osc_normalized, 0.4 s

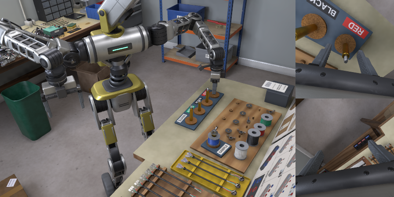R 352 -305 291, 0 0 -100, 0 100 0, 110. L 209 479 59, 0 0 -100, -77 64 0, 64. Base. Camera 1229 -304 868, -77 29 -56, 39 92 -7

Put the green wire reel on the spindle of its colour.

[0.000, 0.000, 0.000, 0.000, 0.000, 0.000, -1.00, 0.427, 0.102, 0.080, 0.039, -0.041, 0.054, -0.16, 0.000, 0.000, 0.000]
